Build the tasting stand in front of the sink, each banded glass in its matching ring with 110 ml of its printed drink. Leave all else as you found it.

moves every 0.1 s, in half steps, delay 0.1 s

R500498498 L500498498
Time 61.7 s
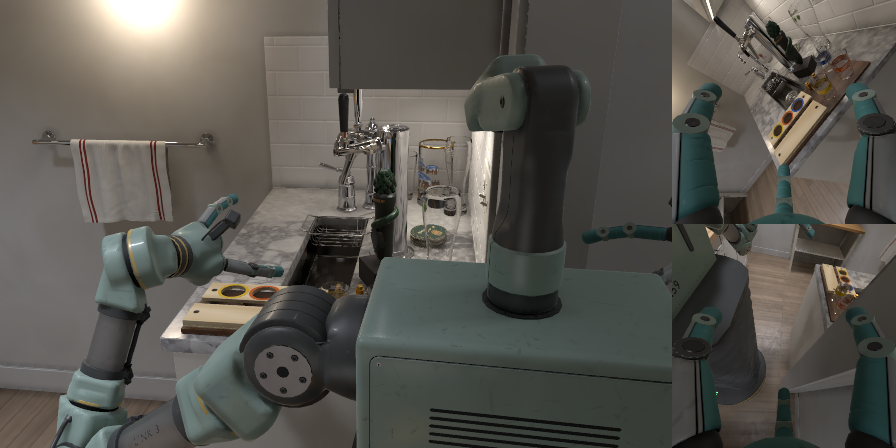C522 R593600441417553517536529589142t500418647i571541647m429541647e664633416 L459606491541532585583526450142t500582647i571459647m429459647e421648408

E490502
E467507
E440513
E426517
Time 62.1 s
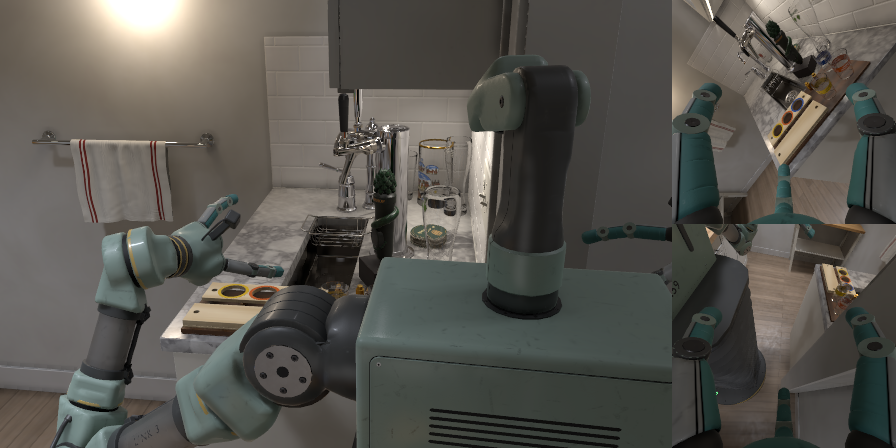C522 R593600442417553517536529589142t500418647i571541647m429541647e664633416 L458606491541532585583526450142t500582647i571459647m429459647e421648408

E436515
hold
hold
hold
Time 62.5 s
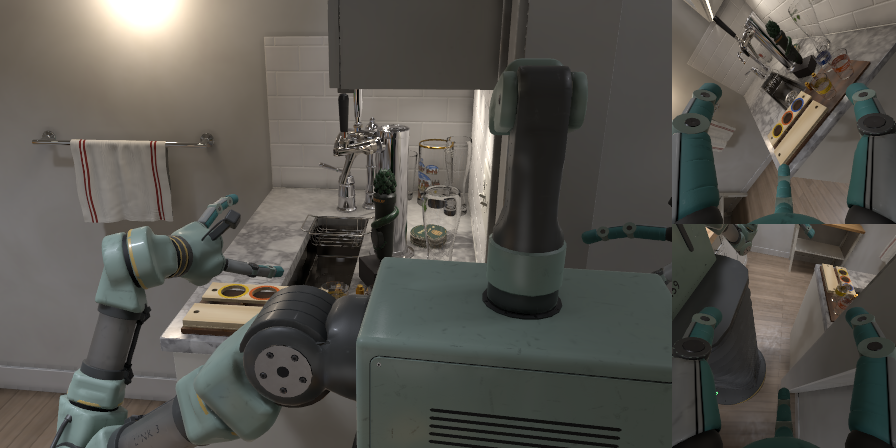C522 R593600442417553517536529589142t500418647i571541647m429541647e664633416 L459606491541532585583526450142t500582647i571459647m429459647e421648408

hold
hold
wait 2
B500501500
B500504498
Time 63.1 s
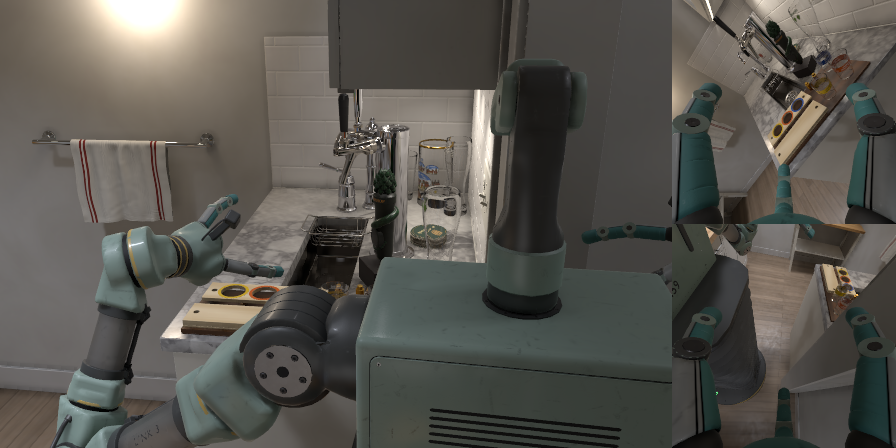C522 R593600442417553517536529589142t500418647i571541647m429541647e664633416 L458606491541532585583526450142t500582647i571459647m429459647e421648408

B499509496
B499515494
B499521493
B499526491
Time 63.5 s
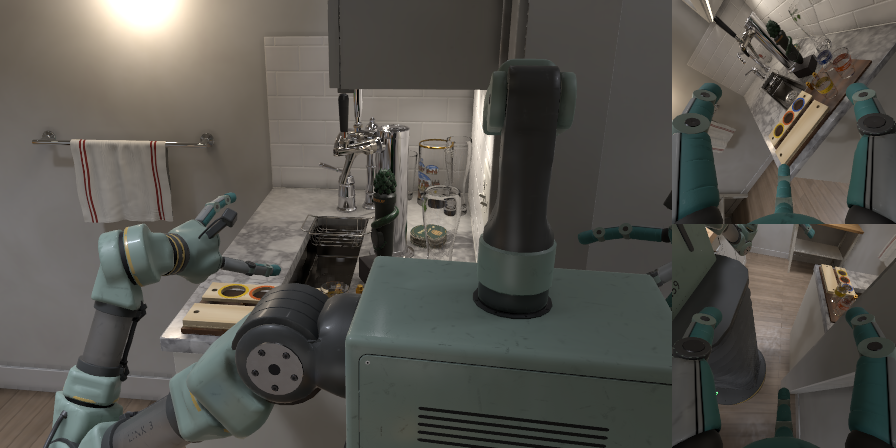C522 R592600441417553518537529588142t500418647i571541647m429541647e661633415 L457606492542532585582526449142t500582647i571459647m429459647e418648410

L494500499 B498530488
B498534486
B498539485
B497544484
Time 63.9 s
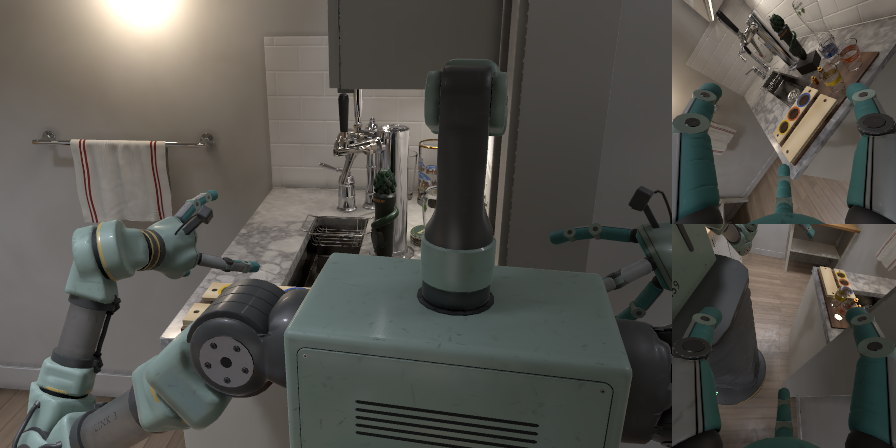C522 R580600442418553521540529587142t500418647i571541647m429541647e651633413 L448606497545532583580526446142t500582647i571459647m429459647e407648416

B497548482
B497552480
B498556479
B497559477
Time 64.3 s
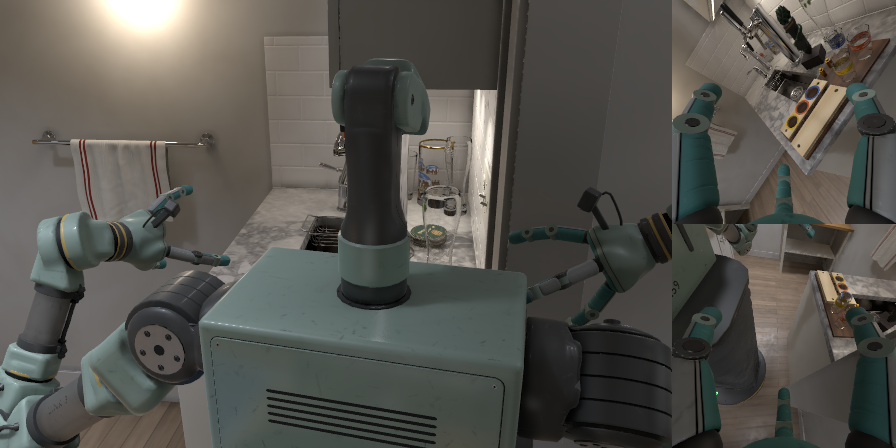C522 R563600442419553525545529585142t500418647i571541647m429541647e634633410 L434606504550532581577526442142t500582647i571459647m429459647e390647425

R498498499 B497562476
B497564475
B497567475
B497569474
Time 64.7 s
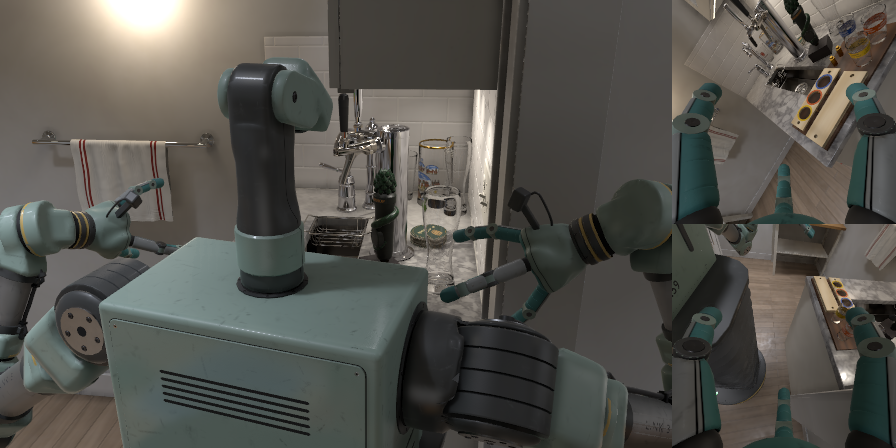C522 R543600444421553530550529581142t500418647i571541647m429541647e611633408 L418606516555532577573526437142t500582647i571459647m429459647e370647439

B497571473
B497573472
B497574471
B497574471
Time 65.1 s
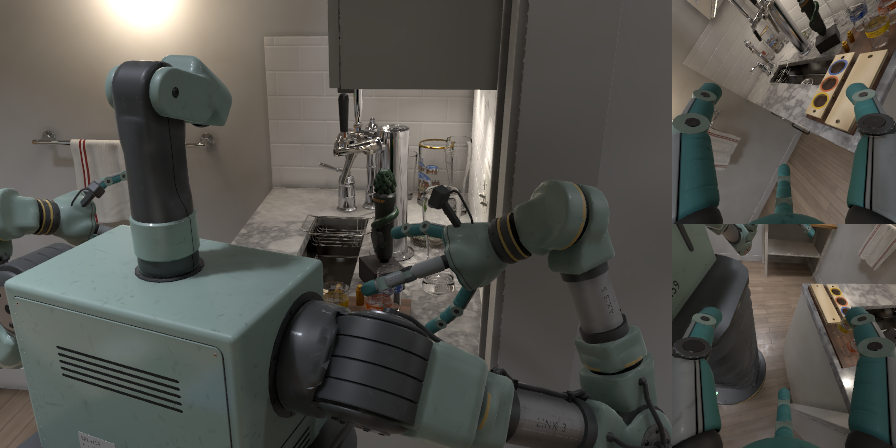C522 R519600449423553537557529577142t500418647i571541647m429541647e585633407 L401606530561532573568526431142t500582647i571459647m429459647e347647457

B497574471
B496574472
B496574472
B497573472
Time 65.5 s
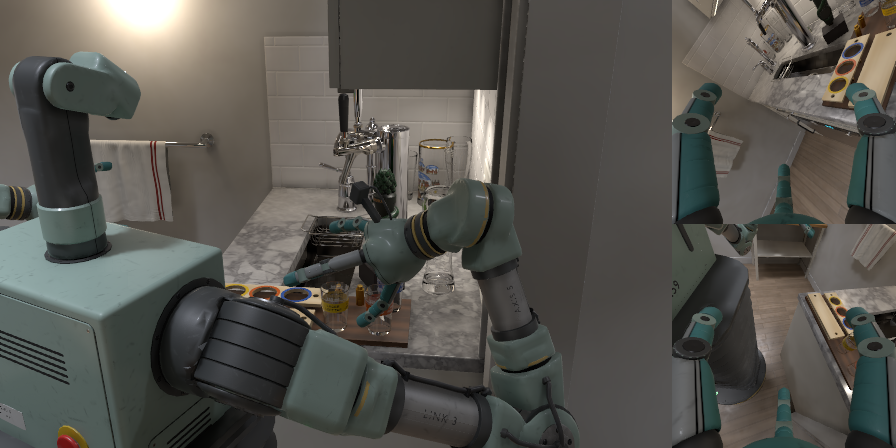C522 R496600455427553543563529572142t500418647i571541647m429541647e558633408 L384606545567532567562526426142t500582647i571459647m429459647e324647477

B497572472
B497571473
B497569474
B497566475
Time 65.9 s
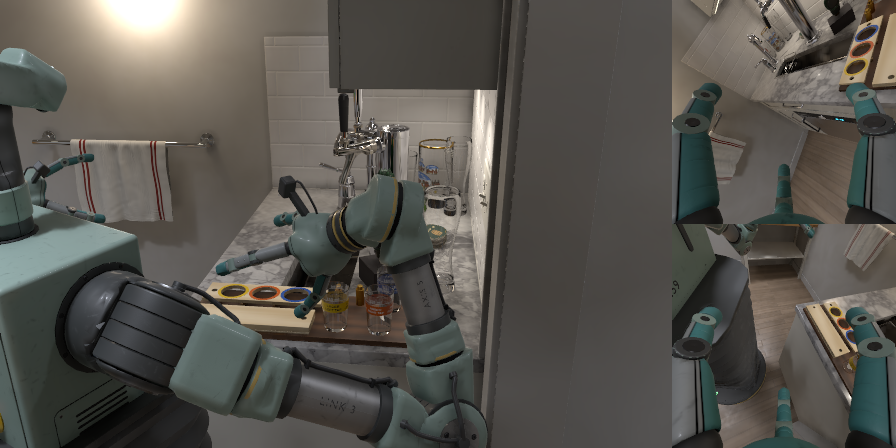C522 R473600463430553548568529567142t500418647i571541647m429541647e531633411 L369606562572532562556526421142t500582647i571459647m429459647e304647499

B497563476
B497561477
B497558478
B497554479
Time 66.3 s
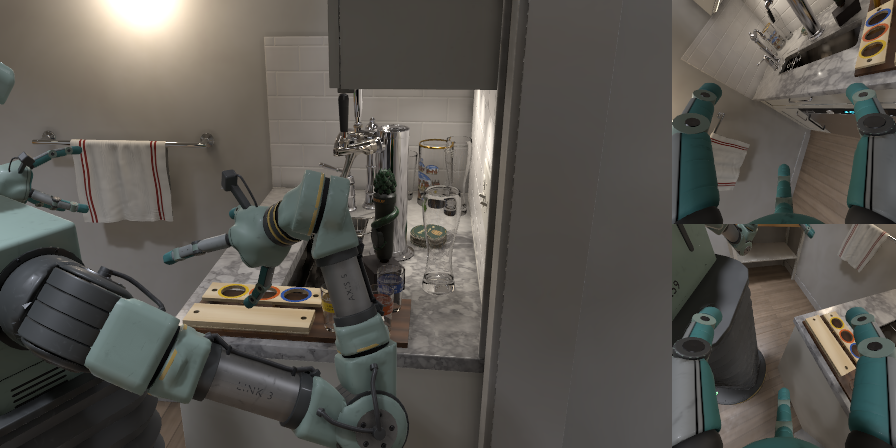C522 R454600472434553553573529562142t500418647i571541647m429541647e508633416 L357606577576532557551526418142t500582647i571459647m429459647e287647519

B497550481
B498546482
B498541484
B498537486
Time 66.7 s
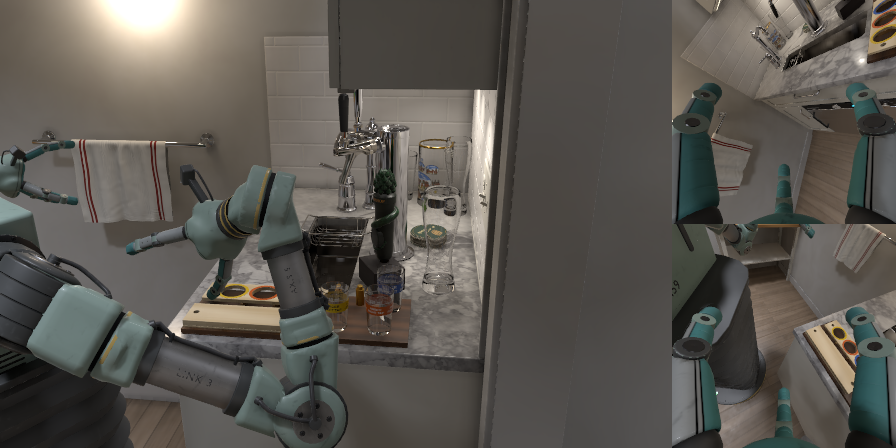C522 R439600480437553556576529558142t500418647i571541647m429541647e490633421 L348606590579532553546526415142t500582647i571459647m429459647e275647536

B498532488
B498528489
B499523491
B499518493
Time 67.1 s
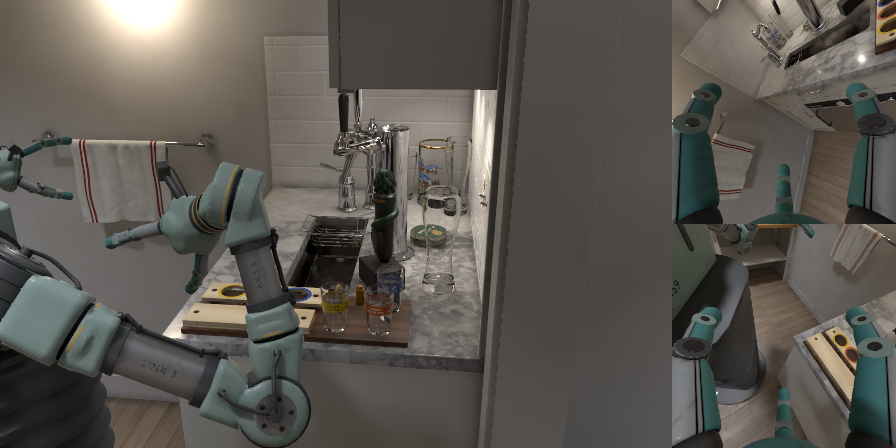C522 R430600485439553559578529556142t500418647i571541647m429541647e478633424 L343606598581532550543526414142t500582647i571459647m429459647e268647548

B499512495
B499507497
hold
hold
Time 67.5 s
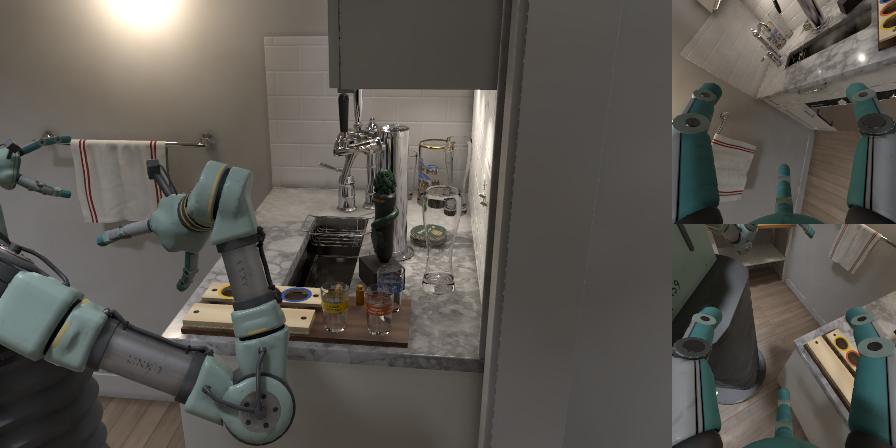C522 R427600487439553559579529555142t500418647i571541647m429541647e473633426 L341606601581532549542526413142t500582647i571459647m429459647e265647553

hold
hold
hold
hold
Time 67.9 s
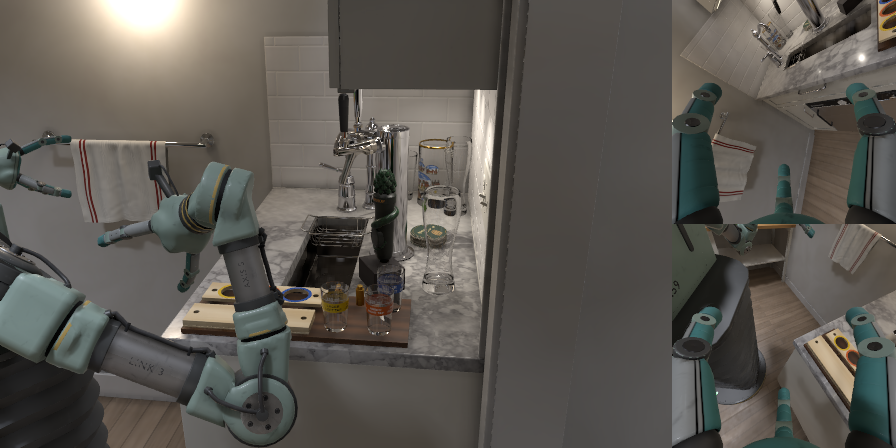C522 R428600486439553559579529555142t500418647i571541647m429541647e473633426 L342606601581532549542526413142t500582647i571459647m429459647e265647553

hold
L503496494499500499500
L507494493497502497500
L513490490495504491500e501496504
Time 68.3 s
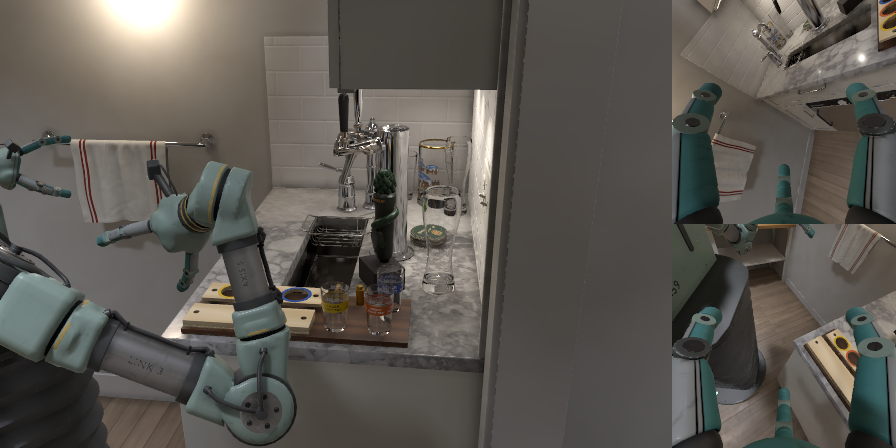C522 R427600486439553559579529555142t500418647i571541647m429541647e473633426 L341606601581532549542526413142t500582647i571459647m429459647e265648553

L517488489492506489500e499494504
L522484485489508486500e497492506
L526482481486508483500e501492507
L532478478482510481500e501492510
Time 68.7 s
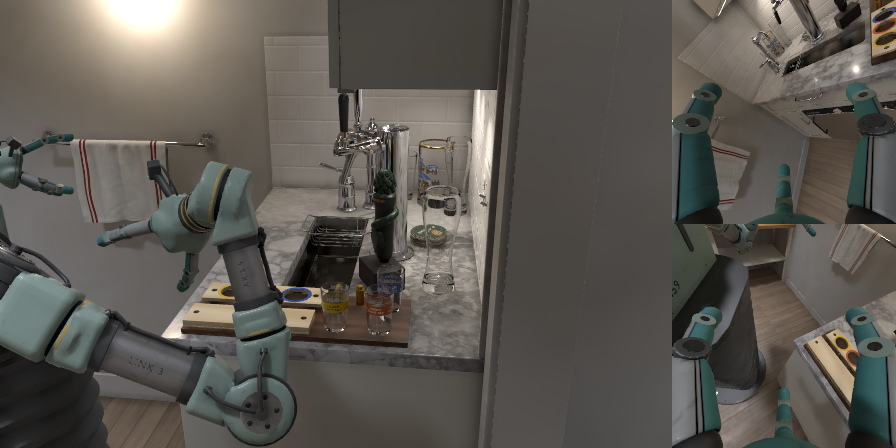C522 R427600486439553559579529555142t500418647i571541647m429541647e473633426 L345604599585529545541519411142t500582647i571459647m429459647e265647553

L537474472478512477500e501490510
L540472470475514474500e500488511
L542468465469516471500e500490511
L543466461465518470500e501490513
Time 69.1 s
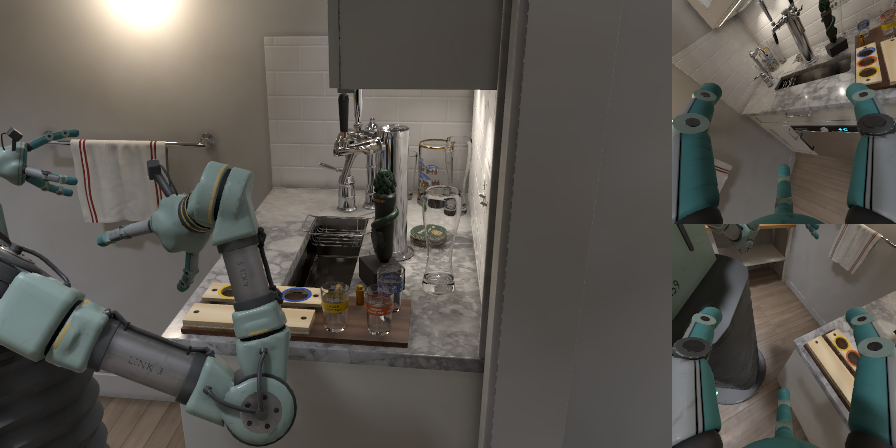C522 R427600486439553559579529555142t500418647i571541647m429541647e473633426 L351600595590523536536503407142t500582647i571459647m429459647e265645555

L545462457460520467500e503486514
L545458454454522467500e501486516
L543454450447524465500e501484516
L541450450440526463500e500484517
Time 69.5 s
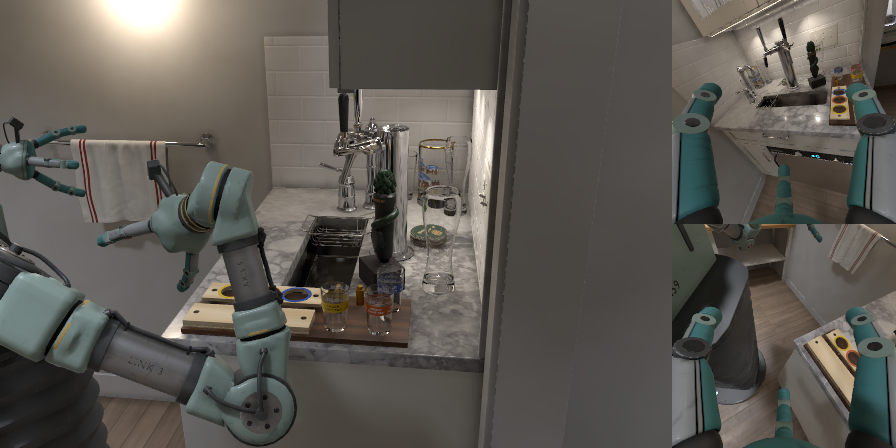C522 R427600486439553559579529555142t500418647i571541647m429541647e473633426 L358594588597513522524476406142t500582647i571459647m429459647e264643557

L539446448434528463500e500482517
L535444450426528463500e500482517
L532440453420530463500e500480517
L528438457413532464500e501480516
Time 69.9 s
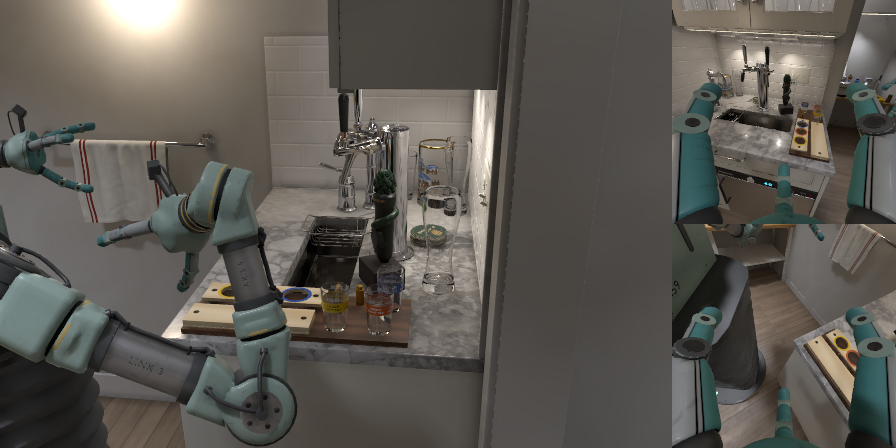C522 R427600486439553559579529555142t500418647i571541647m429541647e473633426 L365586580600498505503440420142t500582647i571459647m429459647e264641559

L523434464407534467500e501480518
L518432472400536468500e504478518
L514432483395538468500e504478518
L510432496389540468500e504480518
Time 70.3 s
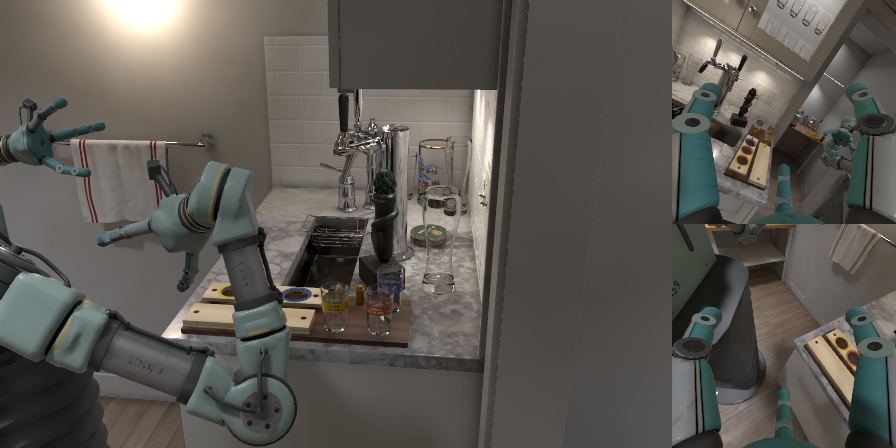C522 R427600486439553559579529555142t500418647i571541647m429541647e473633426 L369575574597479492478410462142t500582647i571459647m429459647e264637562

L507432510385540469500e505480520
L504432524380542471500e509480521
L502434540375544471500e514480523
L500436555370546469500
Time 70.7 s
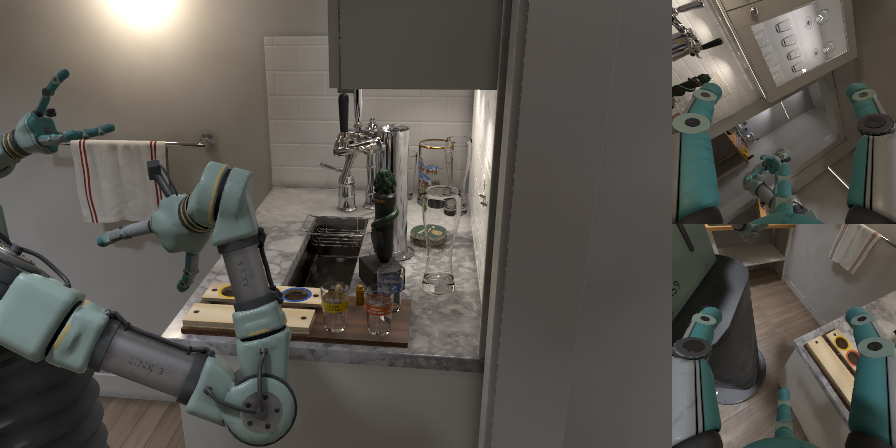C522 R427600486439553559579529555142t500418647i571541647m429541647e473633426 L370564576590457491461412528142t500582647i571459647m429459647e264633565

L500442569369546468500
L500446583366548465500
L501452596366548462500
L504460605365550461500
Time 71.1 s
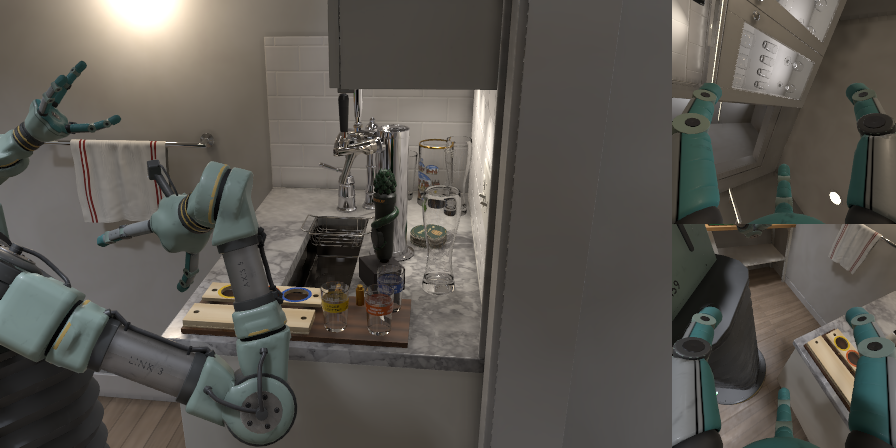C522 R427600486439553559579529555142t500418647i571541647m429541647e473633426 L370554588580441507465463586142t500582647i571459647m429459647e267630569

L509470611365550458500e540480536
L513478612366550456500e543476539
L520488611368548455500e546472539
L528500604369546456500e549470539
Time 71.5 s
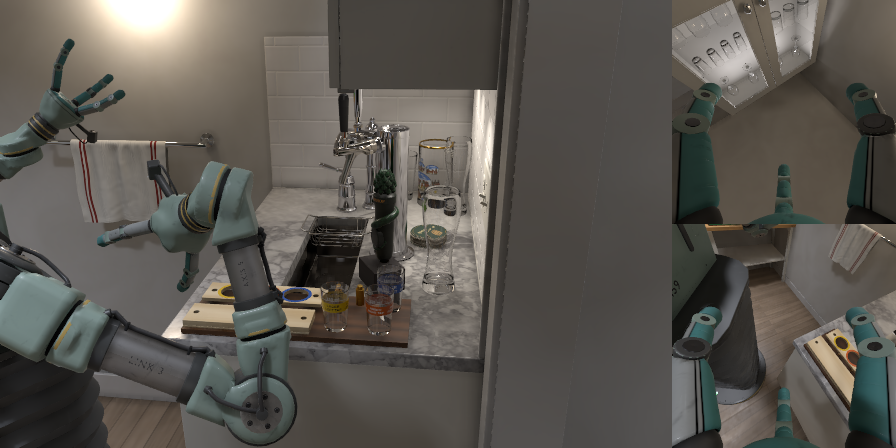C522 R427600486439553559579529555142t500418647i571541647m429541647e473633426 L371550605572437529488530595142t500582647i571459647m429459647e273627574

L534512595372542457500e549466539
L539522584375540459500e547464538
L542530573381534462500e545462535
L544536560383530465500e543456533
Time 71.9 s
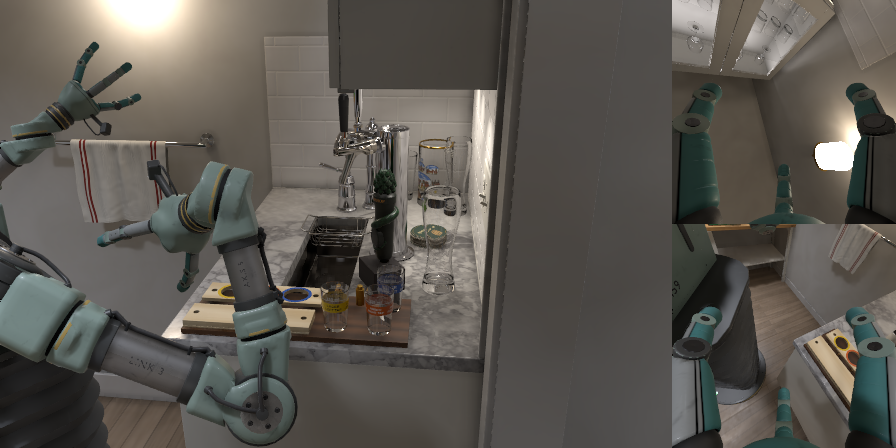C522 R427600486439553559579529555142t500418647i571541647m429541647e473633426 L377552623569453555525587543142t500582647i571459647m429459647e280623580

L546542548387526470500e540456530
L545548535390522472500e538454528
L542548523396516475500e539452526
L539548512401512478500e536452523
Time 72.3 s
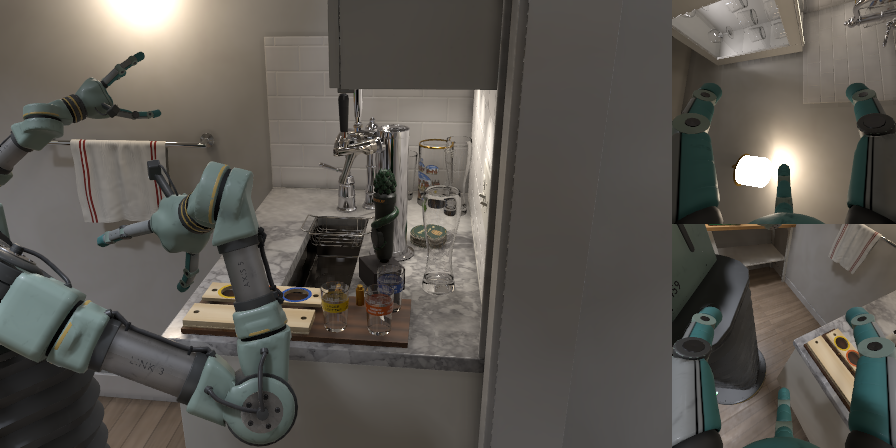C522 R427600486439553559579529555142t500418647i571541647m429541647e473633426 L384560632572479567542589482142t500582647i571459647m429459647e286616585

L535546502406506483500e535452522
L530544496411504486500e532452519
L524540488417500488500e527456516
L517538483424498493500e525456515
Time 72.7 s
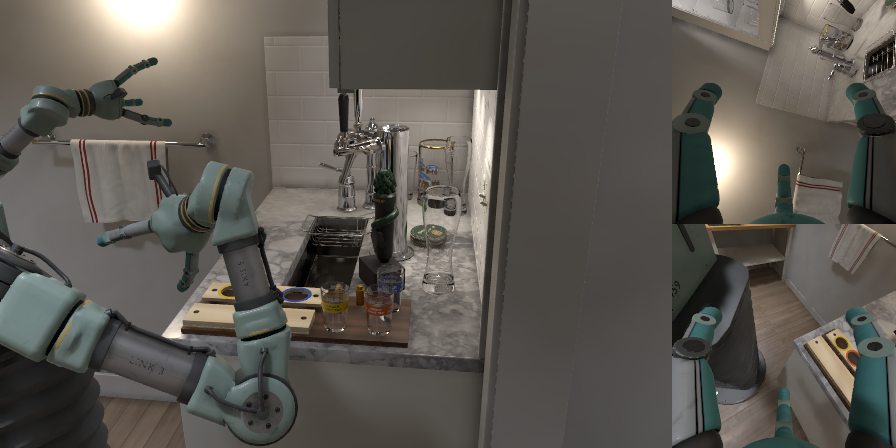C522 R427600486439553559579529555142t500418647i571541647m429541647e473633426 L390568634574507567549563440142t500582647i571459647m429459647e291608588

L513534479431494494500e520456512
L509530478436492497500e518458510
L505524476442492497500e520460509
L500520475448490500500e515464507
